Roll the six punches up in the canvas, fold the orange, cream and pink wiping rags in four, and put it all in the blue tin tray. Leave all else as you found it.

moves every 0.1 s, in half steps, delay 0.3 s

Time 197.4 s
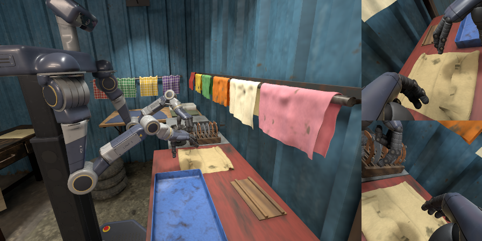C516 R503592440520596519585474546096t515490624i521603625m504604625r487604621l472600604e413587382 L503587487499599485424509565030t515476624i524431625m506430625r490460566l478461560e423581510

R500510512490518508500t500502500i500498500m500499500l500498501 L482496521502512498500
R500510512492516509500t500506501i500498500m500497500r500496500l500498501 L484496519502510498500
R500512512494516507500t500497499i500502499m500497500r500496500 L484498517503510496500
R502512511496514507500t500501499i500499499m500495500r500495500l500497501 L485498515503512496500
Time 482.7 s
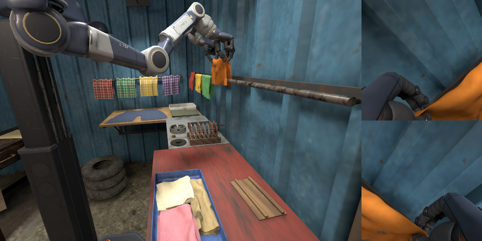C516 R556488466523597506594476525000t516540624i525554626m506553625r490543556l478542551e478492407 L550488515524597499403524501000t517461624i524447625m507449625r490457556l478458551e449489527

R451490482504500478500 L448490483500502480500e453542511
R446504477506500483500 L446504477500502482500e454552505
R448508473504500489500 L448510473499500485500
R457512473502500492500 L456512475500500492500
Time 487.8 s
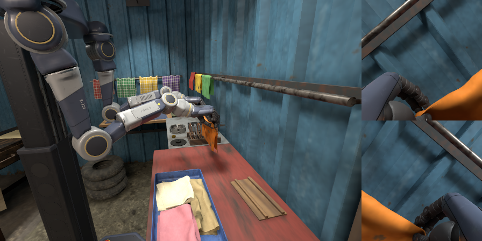C516 R536563434549586513583449523000t516541624i525554626m506553624r490543556l478542551e435547366 L531563483551586499414551501000t517461624i524447625m507449625r490457556l478458551e409549468

R467566493 L468566496
R455560493 L455560493
R442550492 L443550490
R435544491 L435544489e477490430
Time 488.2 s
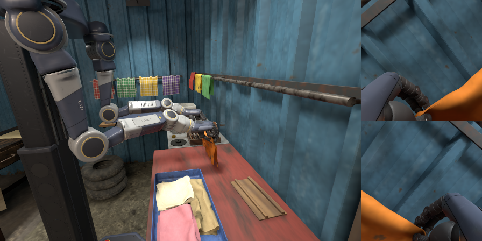C516 R534582434548587513584450523000t516541624i525554626m506553624r490543556l478542551e431548364 L528582483550587499413550501000t517461624i524447625m507449625r490457556l478458551e406549463

R433540490 L431540490
R433540490 L433540490
R433540490 L433542490
R432540492 L432542492
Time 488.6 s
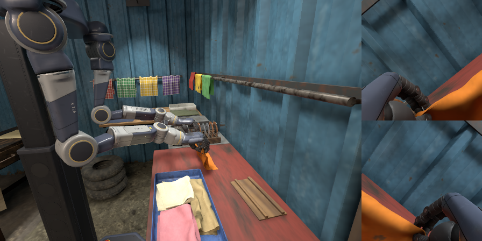C516 R523592432548587513584450523000t516541624i525554626m506553624r490543556l478542551e425549361 L517592482550587499413550501000t517461624i524447625m507449625r490457556l478458551e401547452

R432540492 L432540492
R435538491 L435538491
R440534492 L438534492
R450528494 L450528494
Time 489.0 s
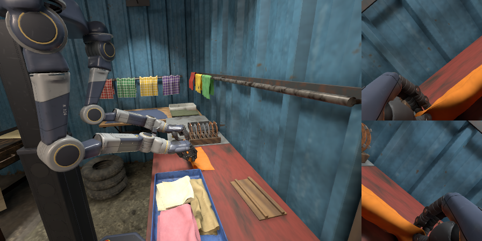C516 R509601430548587513584450523000t516541624i525554626m506553624r490543556l478542551e418549355 L503601480550587499413550501000t517461624i524447625m507449625r490457556l478458551e398544440

R464518497 L466518495
R480510498 L478510498
R490504498
hold
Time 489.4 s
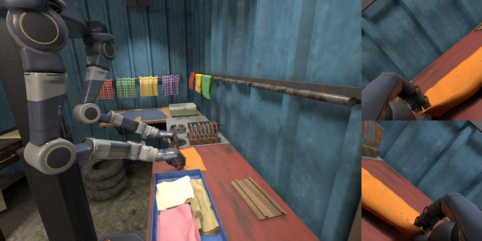C516 R496609429548587513584450523000t516541624i525554626m506553624r490543556l478542551e415548352 L490609478550587499413550501000t517461624i524447625m507449625r490457556l478458551e396541434

hold
L498500500
hold
R500498502
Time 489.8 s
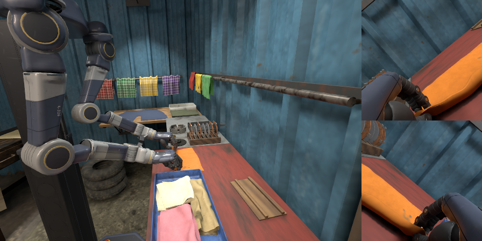C516 R493610428548587513584450523000t516541624i525554626m506553624r490543556l478542551e414548351 L487610478550587499413550501000t517461624i524447625m507449625r490457556l478458551e396540433

R501498504
hold
hold
R498500500
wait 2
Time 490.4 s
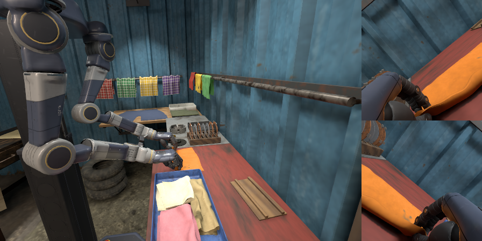C516 R493610429548587513584451523000t516541624i525554625m506553624r490543556l478542551e415548351 L487610478550587499413550501000t517461624i524447625m507449625r490457556l478458551e396540433

hold
Rt501517493i497490496m500493496l500500501 Lt500483493i497508497m499508496r500501501
Rt500507497i498496498m500498499r500498503 Lt499492497i498503499m499502498r500502503l500501501
R496498499t499498500i499502499m500503500r500499505l501498505 Lt499501500i499497500m500495500r500501505l501502505
Rt499495501i500504500m500505501r500498508l501498507 Lt499503500i500496500m500493500r500502508l501502508
Rt499495501i500504500m500505501l501498506 Lt498504501i501496500m500493501
Rt500496501m500503501r500499505l500499504 L498498500r500501504l500501504
Rt500495500i500504500m500504500r500500502 Lt499505500i500496500m500496500r500500502
R496498499t500499500i500501500m500501500 L494498499t500501500i500499500m500499500
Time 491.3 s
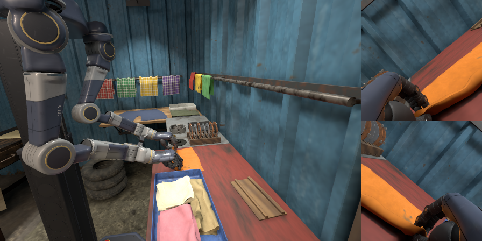C516 R493610429548587513584451523001t515539624i524555625m506555625r490541561l478540556e415548351 L487610478550587499413550501002t516462624i523444625m506445625r490459561l479460556e396540433

R494496499t500494500i500506500m500506500 L492496498t500507500i500494500m500495500
R492496498t500498500i500502500m500502500l501500500 L492494500t500504500i500498500m500498500
R489494496t500492500i500507500m500507500 L488494500t500508500i500492500m500493500
R483492494t500497500i500503500m500502500 L482494498t500502500i500497500m500497500
